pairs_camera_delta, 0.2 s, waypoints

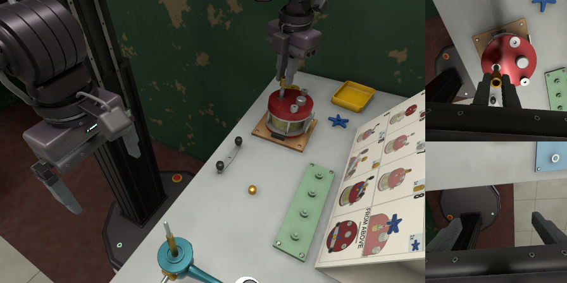R -163 51 400, 3 71 70, -51 61 -60, 110. L 173 -154 633, 3 71 70, 58 56 -59, 16. Base. Camera 489, -3 -71 -70

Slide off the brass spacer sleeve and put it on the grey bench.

R: position x=+0 y=+0 z=+0 | L: position x=-3 y=+1 z=-19 rotation rx=+0.2 ry=+5.3 rz=+5.3 grip=-16 | base forward=+0 left=+0 turn_left=+0.0
